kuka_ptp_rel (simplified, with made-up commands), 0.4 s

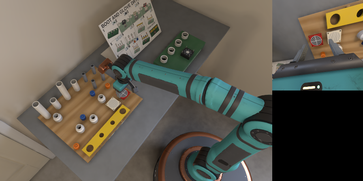R joints -18 -2 113 -1 65 3, 604 172 99, 7 1 -100, -26 96 -1, 73. Base. Camera 156 432 989, 40 -30 -87, -60 -80 0

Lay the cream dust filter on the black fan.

PTP_REL {A1 -4.71, A2 2.33, A3 0.00, A4 -0.25, A5 -2.79, A6 4.86}
